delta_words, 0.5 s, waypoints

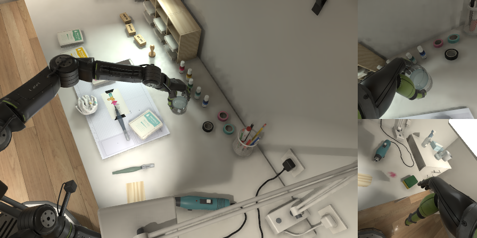R -150 926 143, 0 100 0, 95 0 -33, 96, tips 15 -12 123, 21 106 124, 4 106 125, -13 107 122, -28 104 102. L 90 1063 727, 10 98 -15, -80 -1 -60, 65, tips 15 -12 125, 21 -92 127, 4 -90 125, -12 -90 121, -27 -91 108. Camera 1112, 7 85 52, 100 -9 0

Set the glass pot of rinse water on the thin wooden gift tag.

R left 1 tipaway 0 L left 1 up 1 tipaway 0 close 16t501479496i500511500m500511499r500504500l500504501
